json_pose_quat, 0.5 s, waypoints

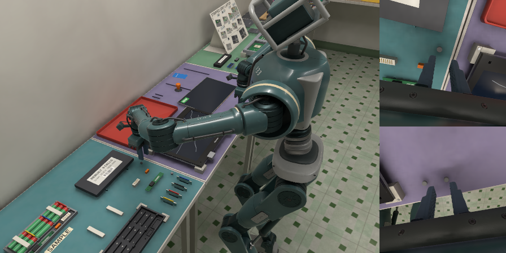R 251 -307 54, 0 -2 -100, -8 -100 2, 26. L 519 207 54, 0 -2 -100, -7 -100 2, 26. Base. Camera -59 1031 937, 33 -73 -60, -92 -40 -1
{"right": {"position": [0.251, -0.307, 0.054], "rotation": [0.008, 0.999, -0.040, 0.000], "gripper": 0.026}, "left": {"position": [0.519, 0.207, 0.054], "rotation": [0.010, 0.999, -0.037, 0.001], "gripper": 0.026}, "base": [0.000, 0.000, 0.000]}

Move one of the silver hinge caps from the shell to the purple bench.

{"right": {"position": [0.248, -0.131, 0.077], "rotation": [0.003, 0.999, -0.039, 0.000], "gripper": 0.054}, "left": {"position": [0.397, 0.054, 0.070], "rotation": [0.179, 0.983, -0.036, -0.007], "gripper": 0.000}}
